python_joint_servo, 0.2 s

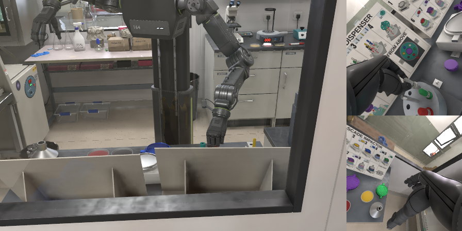R joints 120 55 -109 115 75 -69 64, 531 -203 464, 0 0 -100, 100 0 0, 81, tips 13 -10 103, 18 89 104, 3 90 105, -11 90 102, -24 88 86. L joints -3 40 -2 90 40 -46 1, 482 406 97, 4 -1 -100, -100 1 -4, 0, tips 12 -32 104, 13 -51 105, 6 -38 53, -8 -35 48, -18 -34 43. Torso joints 891. Base. Camera 1489 696 718, -83 -36 -42, -39 92 -3
right.servo_j([2.094, 0.951, -1.909, 2.000, 1.310, -1.208, 1.110])
right.gripper.move(0.081)
right.move_thumb(0.013, -0.010, 0.103)
right.move_index(0.018, 0.089, 0.104)
right.move_middle(0.003, 0.090, 0.105)
right.move_ring(-0.011, 0.090, 0.102)
right.move_little(-0.024, 0.088, 0.086)
left.servo_j([-0.054, 0.703, -0.030, 1.563, 0.706, -0.799, 0.015])
left.gripper.move(0.000)
left.move_thumb(0.012, -0.032, 0.104)
left.move_index(0.013, -0.051, 0.105)
left.move_middle(0.006, -0.038, 0.053)
left.move_ring(-0.008, -0.035, 0.048)
left.move_little(-0.018, -0.034, 0.043)
torso.move(0.891)
base.move(0.000, 0.000, 0.000)

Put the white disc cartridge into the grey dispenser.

left.servo_j([-0.042, 0.683, -0.049, 1.510, 0.705, -0.758, -0.011])
left.move_thumb(0.014, -0.044, 0.100)
left.move_index(0.015, -0.039, 0.101)
left.move_middle(0.006, -0.038, 0.052)
left.move_ring(-0.008, -0.035, 0.047)
